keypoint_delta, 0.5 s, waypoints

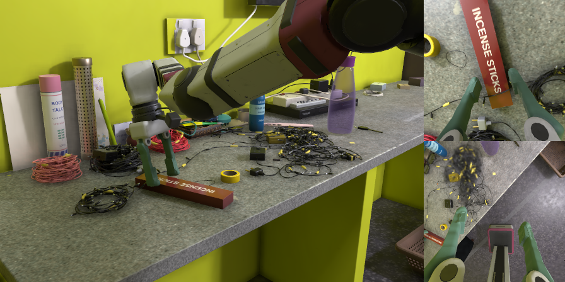R 450 55 1000, -11 97 22, 93 18 -33, 100. L -105 320 820, 22 97 -13, -51 0 -86, 55. Camera 355, 0 29 96, 100 0 0

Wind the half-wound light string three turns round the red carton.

R500500500 L500517500500500500500500500
